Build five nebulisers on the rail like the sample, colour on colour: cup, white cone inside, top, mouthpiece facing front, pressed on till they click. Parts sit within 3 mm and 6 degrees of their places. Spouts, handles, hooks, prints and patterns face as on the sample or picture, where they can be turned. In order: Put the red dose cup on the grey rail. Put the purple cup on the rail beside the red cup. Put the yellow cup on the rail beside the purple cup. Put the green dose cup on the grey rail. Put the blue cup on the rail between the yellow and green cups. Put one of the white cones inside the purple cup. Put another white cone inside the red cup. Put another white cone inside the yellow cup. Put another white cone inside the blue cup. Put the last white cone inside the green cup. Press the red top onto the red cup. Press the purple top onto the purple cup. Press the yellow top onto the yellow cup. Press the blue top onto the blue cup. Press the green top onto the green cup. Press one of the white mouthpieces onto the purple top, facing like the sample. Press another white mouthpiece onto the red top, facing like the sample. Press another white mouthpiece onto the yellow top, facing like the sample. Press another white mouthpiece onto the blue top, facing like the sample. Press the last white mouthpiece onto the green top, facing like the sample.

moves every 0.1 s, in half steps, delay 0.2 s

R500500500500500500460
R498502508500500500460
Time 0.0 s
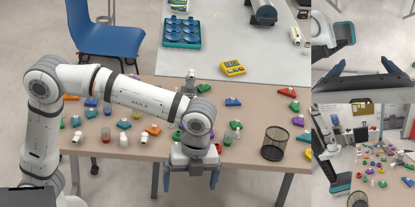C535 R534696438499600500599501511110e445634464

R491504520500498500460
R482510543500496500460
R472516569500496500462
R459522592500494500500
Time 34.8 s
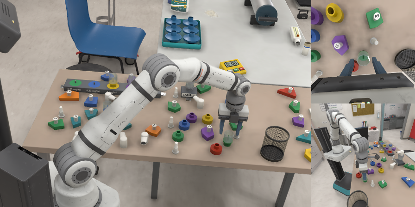C535 R589762575500600500600500494055e515666532

R498508499
R500504500
hold
hold
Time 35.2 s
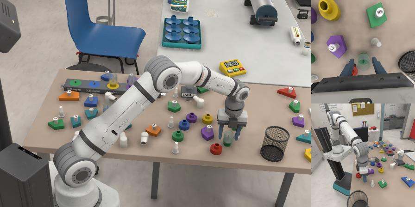C535 R589767575500600500600500494055e516668533

hold
hold
hold
hold
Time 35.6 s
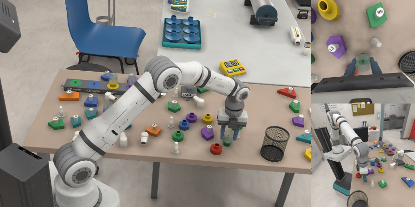C535 R589768575500600500600500494040e517668533

R498486499
R498468499
R500444500
R498428499
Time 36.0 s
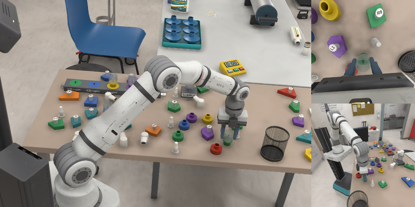C535 R589766575500600500600500494040e516668532

R491430504
R475444511
R447466527
R420482542
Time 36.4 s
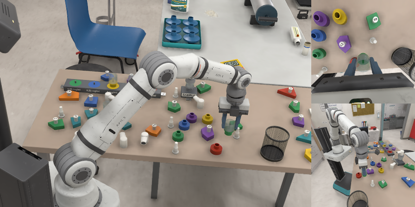C535 R588752576500600500600500494040e512663531

R400490553
R388494558
R384498560
R383498562
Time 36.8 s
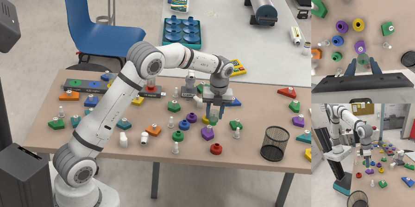C535 R570748585500600500600500494040e502656532

R383498562
R384498560
R384498560
R384498560
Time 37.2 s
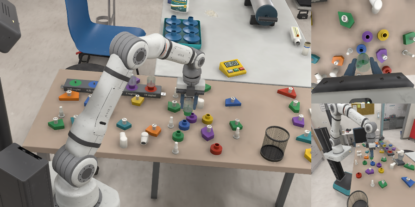C535 R545748599500600500600500494040e489650536

R384498560
R384498560
R384498560
R384498560
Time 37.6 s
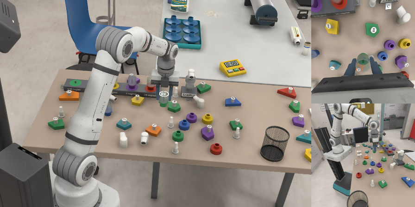C535 R520747613500600499600500494040e478648540

R384498560
R384498560
R384498560
R383498562
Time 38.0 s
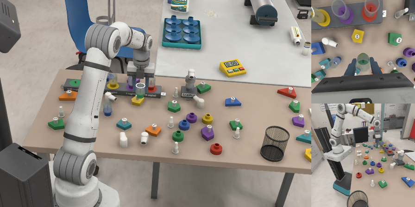C535 R495747626500600500600500494040e469648545

R383498562
R384498560
R384498560
R384498560
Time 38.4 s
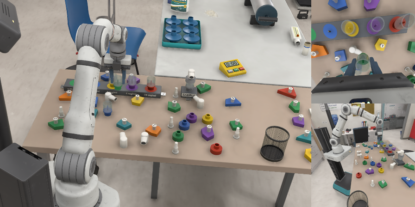C535 R469747640501600499600499494040e459652553

R386498561501500503500
R386500561
R387504559
R391510557
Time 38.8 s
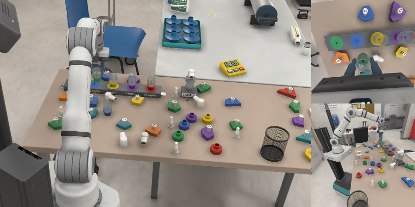C535 R445746653500600499600500494040e449659563

R411524546
R435536532
R464536518
R486526508
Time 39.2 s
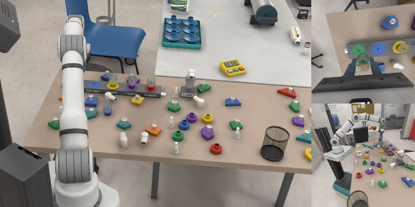C535 R423750664500600499600500494040e439672573

R497514501
hold
hold
hold
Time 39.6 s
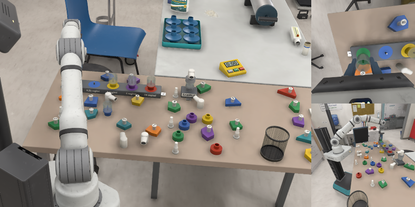C535 R420755666499600500600501494040e436676577

R503504499
R503510499
R502514501
R500516500
R500518500
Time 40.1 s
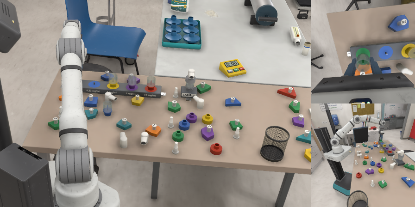C535 R421756666499600500600501494040e436676577

R500518500
R500520500
R500522500
R500530500
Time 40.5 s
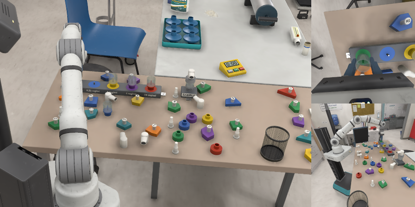C535 R420760666499600500600501494040e436678577

R502538501
R502540501
R502538501
hold
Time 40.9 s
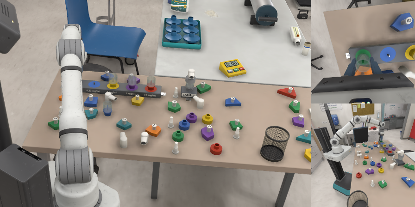C535 R420761666500600501600501494040e436678578

hold
R502520501
R503504499498500499510
R503500499498500499509
hold
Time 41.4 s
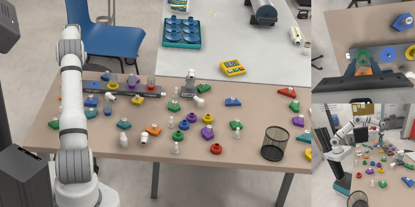C535 R420761666500600501600500494040e436678578

hold
hold
hold
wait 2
R500488500
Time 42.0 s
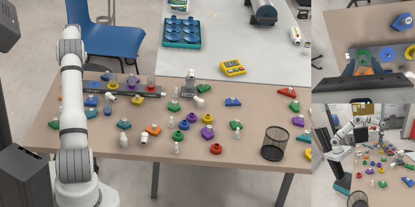C535 R421761666500600500600500494049e436678577

R500476500
R501458498
R503450495500500500505
R516458480
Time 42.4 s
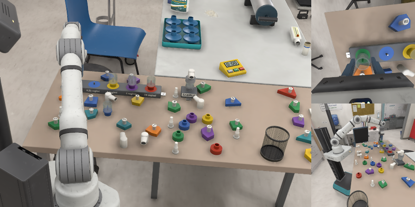C535 R421757666500600500600500494049e436677577

R534476462
R554492439
R567500423
R577506415
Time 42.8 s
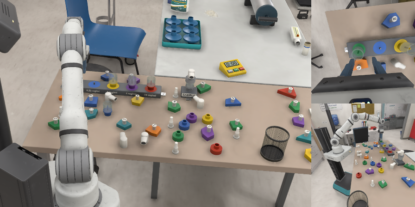C535 R426750660500600500600500494054e438670572

R579510412
R579512412
R579510412
R575510414
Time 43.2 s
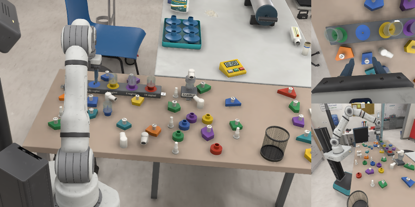C535 R442752642500600500600500494054e446655558

R572512419
R561516431
R547518446
R531516467
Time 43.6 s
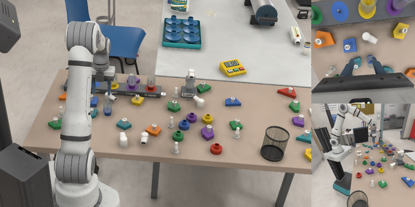C535 R458754624499600500600501494054e452646546

R516514484
R506508494
hold
hold
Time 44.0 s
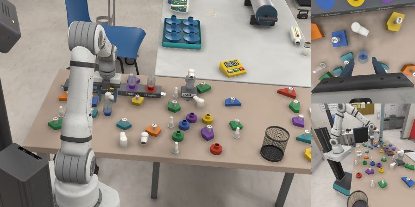C535 R463757617500600500600500494054e455644542

R500510500
R500524500
R498536499
R497540501
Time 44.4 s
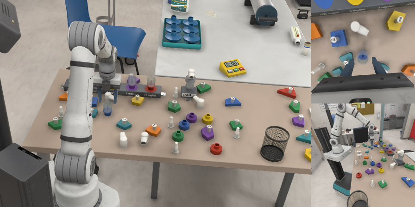C535 R463759617500600500600500494054e455644542

R498532499
R500518500501500498472
R500508500
R498504499
